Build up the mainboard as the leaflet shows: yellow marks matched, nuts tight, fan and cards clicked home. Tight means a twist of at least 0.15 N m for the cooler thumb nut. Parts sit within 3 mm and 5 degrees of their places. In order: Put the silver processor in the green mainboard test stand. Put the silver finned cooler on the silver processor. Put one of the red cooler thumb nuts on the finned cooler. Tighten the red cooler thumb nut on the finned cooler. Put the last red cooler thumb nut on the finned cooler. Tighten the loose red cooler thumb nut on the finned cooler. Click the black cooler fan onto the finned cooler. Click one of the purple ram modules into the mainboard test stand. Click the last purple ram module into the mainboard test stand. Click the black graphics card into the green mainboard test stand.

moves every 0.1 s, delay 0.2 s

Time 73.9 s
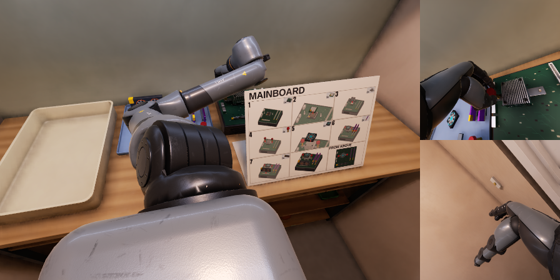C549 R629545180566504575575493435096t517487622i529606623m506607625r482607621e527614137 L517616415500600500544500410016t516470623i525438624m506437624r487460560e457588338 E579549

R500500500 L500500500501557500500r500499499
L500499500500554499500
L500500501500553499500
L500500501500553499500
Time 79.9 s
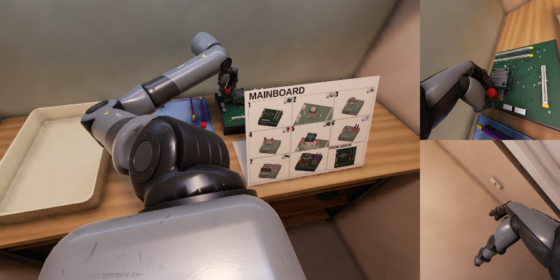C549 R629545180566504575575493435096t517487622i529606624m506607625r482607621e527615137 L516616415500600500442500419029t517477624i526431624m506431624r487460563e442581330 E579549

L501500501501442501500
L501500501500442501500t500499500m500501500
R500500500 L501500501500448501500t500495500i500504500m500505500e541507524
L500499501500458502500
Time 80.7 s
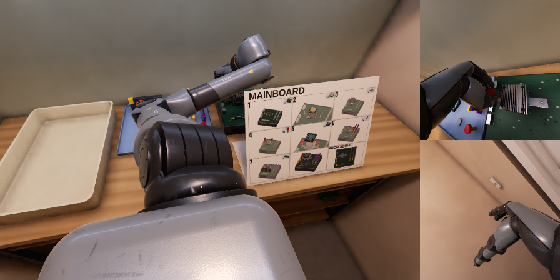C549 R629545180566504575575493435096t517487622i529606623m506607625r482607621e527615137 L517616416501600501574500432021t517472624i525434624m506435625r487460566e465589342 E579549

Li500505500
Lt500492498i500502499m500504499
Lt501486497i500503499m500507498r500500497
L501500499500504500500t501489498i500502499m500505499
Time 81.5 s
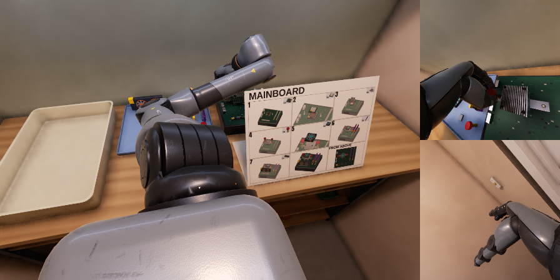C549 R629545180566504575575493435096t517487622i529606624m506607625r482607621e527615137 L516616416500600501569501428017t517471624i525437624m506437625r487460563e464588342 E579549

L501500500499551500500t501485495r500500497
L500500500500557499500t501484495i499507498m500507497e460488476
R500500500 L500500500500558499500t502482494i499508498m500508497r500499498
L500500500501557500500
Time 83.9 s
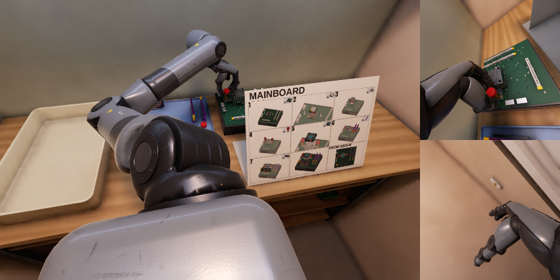C549 R629545180566504575575493435096t517487622i529606623m506607625r482607621e527615137 L516616415499600500426499433030t517477624i526430624m506431624r487459564e444584331 E579549

L501500500501444500500r500500501
L500501500501442500500r500500501
L501501501500441500500e532507522
R500500500 L501500501500442501500t500498500i500501500m500503500
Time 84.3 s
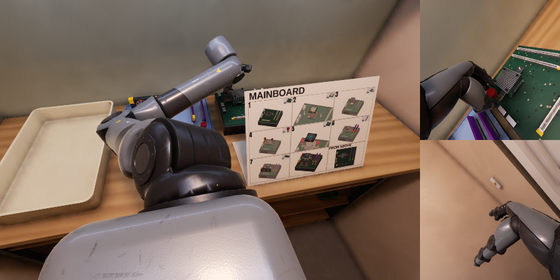C549 R629545180566504575575493435096t517487622i529606623m506607625r482607621e527615137 L517616415500600500490500401030t517477623i526430624m506430625r487460566e447589330 E579549

L500499501500450502500t500495500i500504500m500506500
L500499500500461501500e535503517
R500500499 L499499500500473501500t500496500i500504500m500506499
L499500500499484501500t500496500i500504500m500501499e514497508
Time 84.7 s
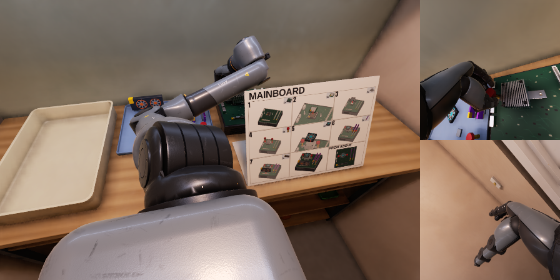C549 R629545180566504575575493435096t517487622i529606623m506607625r482607621e527615137 L517616416501600501564500423024t517474623i525433624m506434625r487460567e462592339 E579549

L500500499499496501500t500501500i500504500
L500500499500507501500i500504500
L500500500500520500500t500498500i500501500m500501500
L500500500500531500500t501491498i500503499m500504499r500500498e471493490
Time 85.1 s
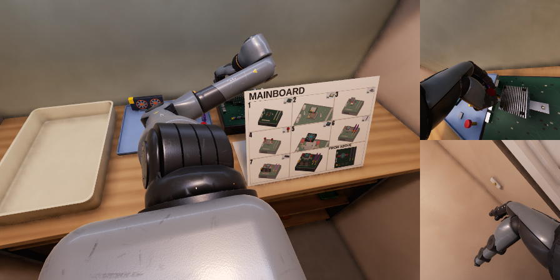C549 R629545179566504575575493435096t517487622i529606623m506607625r482607621e527615137 L517616416500600501576500435020t517472624i525437625m506435624r487460567e469592342 E579549

L500500499500543500500t501487497i500504498m500505498r500500497
L500500499500552500500t501487496i500505498m500506498r500500497
L500500499500557500500t500486496i500505498m500506498r500500497e461489478
L499499500500558500500t500485495i500506498m500507497r500500497
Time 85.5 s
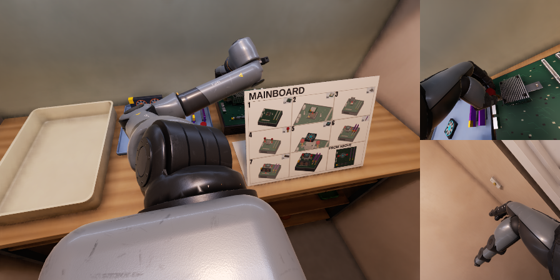C549 R629545180566504575575493435096t517487622i529606623m506607625r482607621e527615137 L517616415500600500532500405017t518470623i525438624m506436624r487460564e457589338 E579549

L498499500500556500500t500483495i499507498m500508497r500500497
L499500501500554499500r500500497
R500500501 L498500502500553499500r500500497
L498499502500553499500i500506498
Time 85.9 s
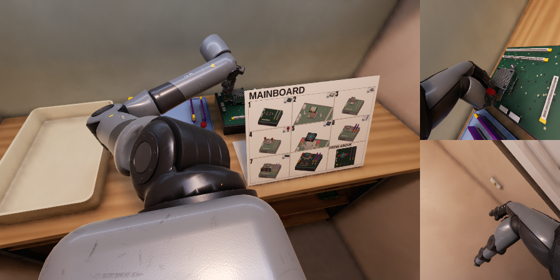C549 R629545180566504575575493435096t517487622i529606624m506607625r482607621e527614137 L517616415499600500442499419015t518470623i525439624m506436624r487460560e442582330 E579549

L499500502500554499500
L500500503500557500500r500499499
L500499503500553500500
L501499503500544499500
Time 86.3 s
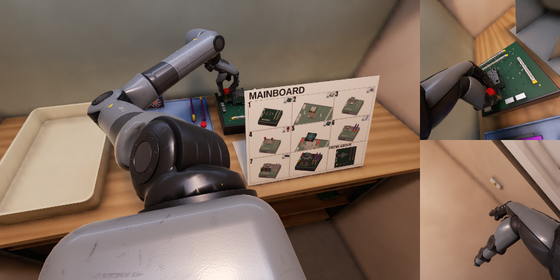C549 R629545180566504575575493435096t517487622i529606623m506607625r482607621e527614137 L516616415499600500403499477015t518470623i525439624m506436624r487460558e445578335 E579549

L502499502500532499500t500492498i500503499m500504499
L502499502500521500500t499500500i500501500m500500501r500501500
Lt499501500i500499500m500499500
R501500500 L503499502500497500500t499501500i500499500m500498500
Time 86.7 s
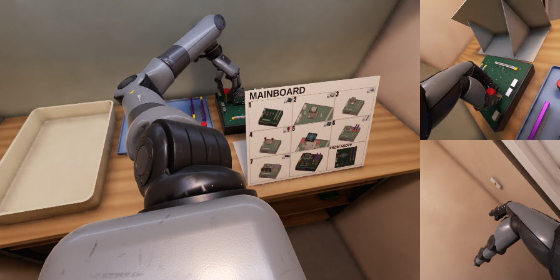C549 R629545180566504575575493435096t517487622i529606623m506607625r482607621e527614137 L516616415500600501406499534016t519470623i525438624m506436624r487459558e458574346 E579549

L502500501499485500500t499501500i500498500m500497500
L501500500499474500500t499501500i500497500m500497500
L500500500500463500500t499502499i500496500m500497500e470507478
L500500499501453500500
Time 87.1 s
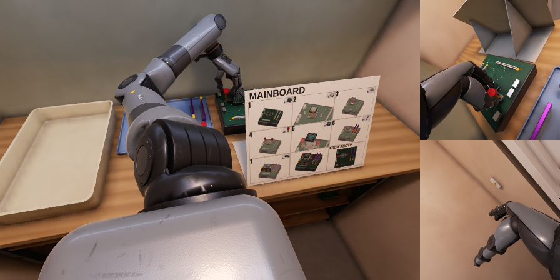C549 R629545179566504575575493435096t517487622i529606624m506607625r482607621e527614137 L517616415499600501403499524023t518474624i525436624m506434624r487460558e458574345 E579549

L500500499500447499500t501501499i500499500e471515470
R500500500 L499500499500446499500t501500500e482521473
L500500500501446500500t500500501i500499500m500499500r500500504
L501500501501446500500t499500500i500498500r500501505
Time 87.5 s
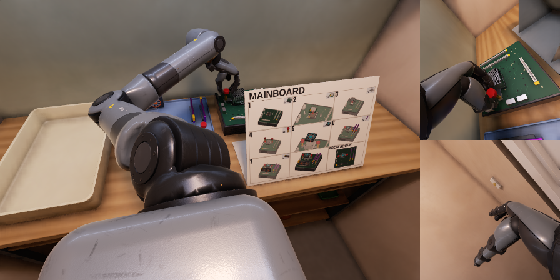C549 R629545180566504575575493435096t517487622i529606623m506607625r482607621e527614137 L517616415499600500411499454027t518476623i525433624m506431624r487460558e445578335 E579549

L501500501501445500500t499500500r500500507
L500501500500443500500
L500501501500442500500i500499500r500499503
L501500501501441501500r500500502e533507523
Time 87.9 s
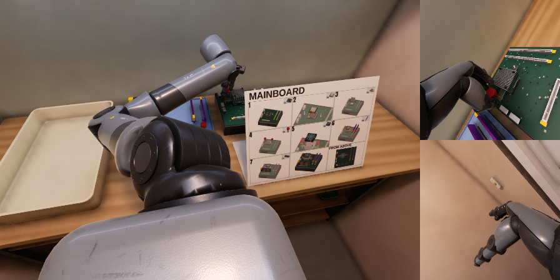C549 R629545180566504575575493435096t517487622i529606623m506607625r482607621e527615137 L517616415500600499473499404029t517476623i526431624m506431624r487460564e444585330 E579549

L500500501501443501500t500497500i500502500m500503500
L500499501500452501500t500495500i500503500m500505500r500500501
L500499500500463501500m500505500e534503517
L500499500500475502500t500496500i500503500m500505500
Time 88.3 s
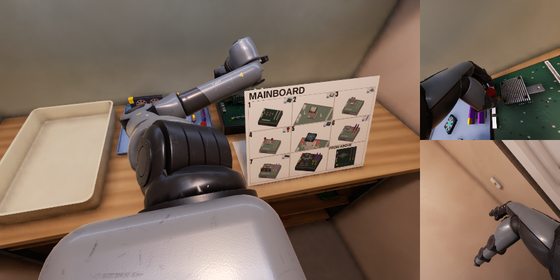C549 R629545180566504575575493435096t517487622i529606623m506607625r482607621e527614137 L517616416502600500560499420024t517474623i525432624m506433625r487460567e462590340 E579549

L499499500499485501500t500497500i500503500m500499500
Lt500501500i500503501m500499500
L500500500500498501500i500503501
L500500500i500504500
